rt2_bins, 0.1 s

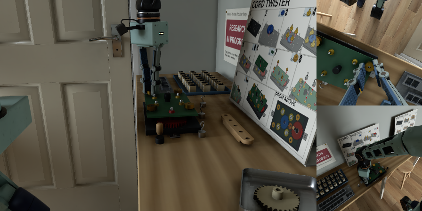R 438 191 65, 0 1 -100, -64 77 1, 22. Base. Camera 401 -610 261, 7 95 -30, 100 -8 -2

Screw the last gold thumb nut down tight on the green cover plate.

0 128 128 128 128 128 128 230 128 128 128
